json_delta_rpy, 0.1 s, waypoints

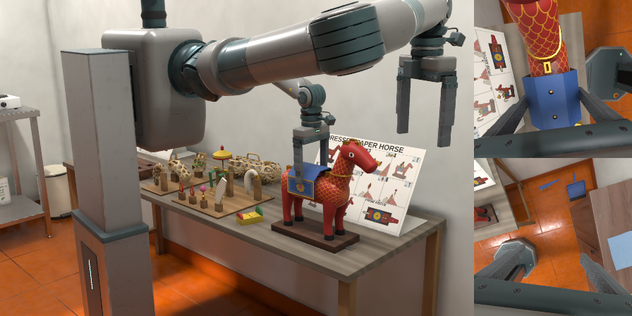R 383 -577 1173, 0 0 -100, -29 -96 0, 128. L 546 -58 925, 0 -1 -100, -99 -13 0, 112. Base. Camera -555 -1248 1427, 54 80 -26, 82 -57 -4

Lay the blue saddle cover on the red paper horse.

{"right": {"position": {"x": 0.1, "y": -0.4, "z": -0.1}, "rotation": {"roll": -0.1, "pitch": 0.0, "yaw": 0.8}}, "left": {"position": {"x": 0.7, "y": 0.2, "z": -8.7}, "rotation": {"roll": 0.2, "pitch": 0.0, "yaw": -0.3}, "grip": 0.84}, "base": {"forward": 0.0, "left": -0.5, "turn_left": 0.0}}
